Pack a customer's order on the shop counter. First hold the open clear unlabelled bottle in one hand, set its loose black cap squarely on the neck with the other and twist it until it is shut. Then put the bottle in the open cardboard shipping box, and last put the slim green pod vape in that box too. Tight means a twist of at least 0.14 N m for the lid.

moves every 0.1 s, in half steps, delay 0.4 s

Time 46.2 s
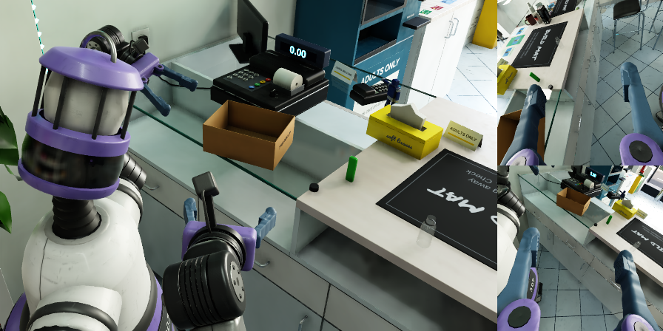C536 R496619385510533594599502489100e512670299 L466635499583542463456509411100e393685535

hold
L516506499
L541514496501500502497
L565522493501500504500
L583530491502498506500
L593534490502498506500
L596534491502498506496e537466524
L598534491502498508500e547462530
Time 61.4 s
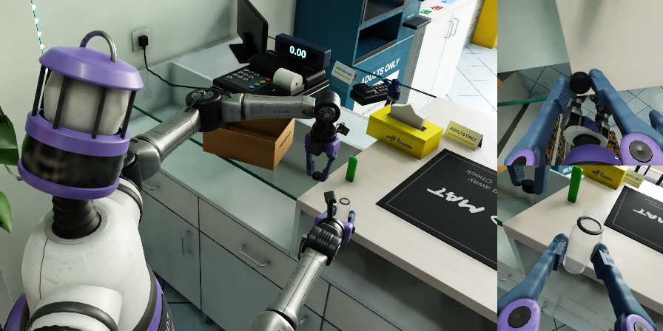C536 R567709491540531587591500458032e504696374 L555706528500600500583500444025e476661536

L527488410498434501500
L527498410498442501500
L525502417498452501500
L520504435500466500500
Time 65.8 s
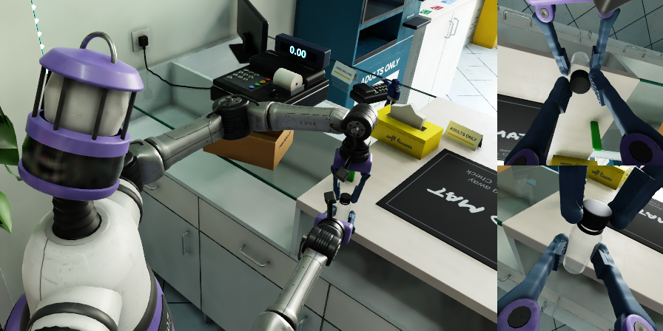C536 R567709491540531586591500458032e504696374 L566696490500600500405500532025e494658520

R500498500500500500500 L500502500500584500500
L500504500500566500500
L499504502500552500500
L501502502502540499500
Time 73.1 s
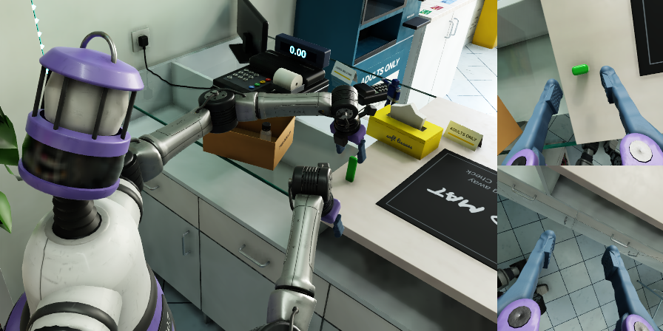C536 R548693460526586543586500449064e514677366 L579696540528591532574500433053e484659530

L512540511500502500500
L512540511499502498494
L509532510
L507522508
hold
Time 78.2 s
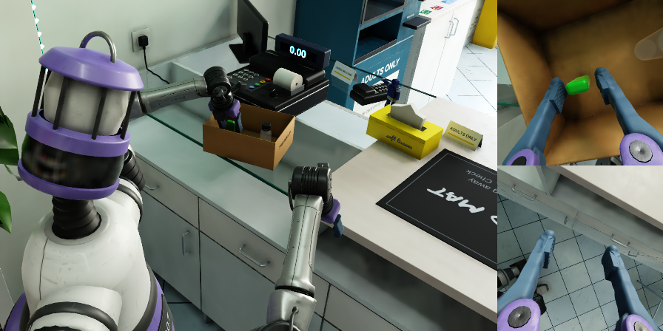C536 R548693460526586543586500449064e514677366 L492707588518591538590500456049e407672543

L488440474e498506499
L484424469e504506501
L484418469e509500503
L487420471e519496507
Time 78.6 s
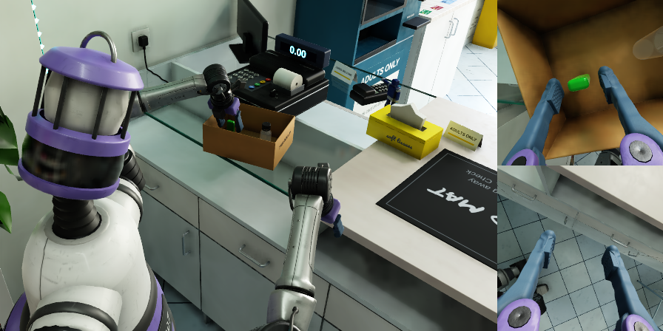C536 R548693460526586543586500449064e514677366 L491703587518591538590500456049e406672543

L491434478
L493454485
L496476493
hold
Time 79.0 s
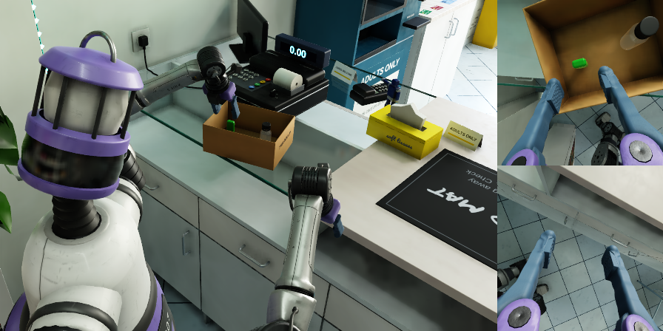C536 R548693460526586543586500449064e514677366 L488687580519590538590500456049e407672544

hold
hold
hold
hold
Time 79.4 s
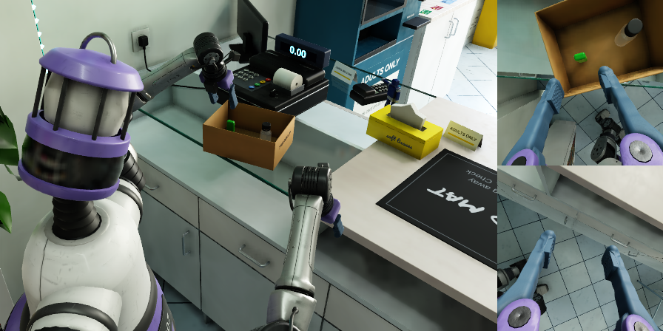C536 R548693460526586543586500449064e514677366 L487678577519591538590500456049e410671545

hold
hold
hold
hold
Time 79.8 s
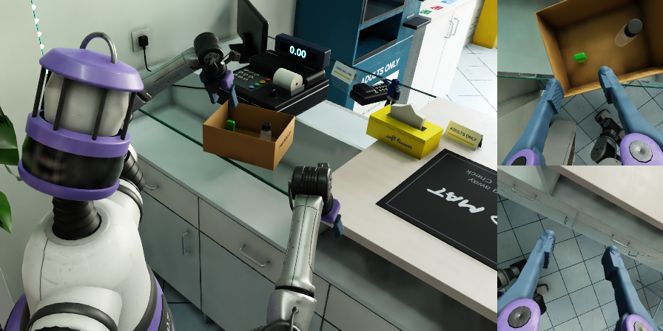C536 R548693460526586543586500449064e514677366 L487678577518591538590500456049e410671545

hold
hold
hold
hold
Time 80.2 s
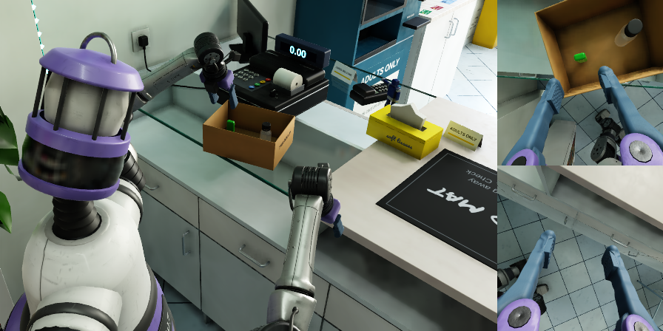C536 R548693460526586543586500449064e514677366 L487678577518591538590500456049e410671545

done
